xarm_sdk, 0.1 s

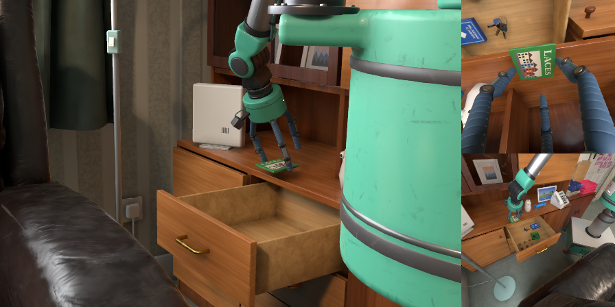R 910 333 198, 34 -28 -90, 21 95 -22, 97. Camera -642 167 574, 95 19 -23, 20 -98 2
arm.set_servo_cartesian([910.2, 333.4, 197.9, -166.1, 22.7, 173.0])
arm.set_gripper_position(642)

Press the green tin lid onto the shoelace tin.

arm.set_servo_cartesian([865.1, 345.7, 200.4, -161.7, 28.8, 172.5])
arm.set_gripper_position(578)
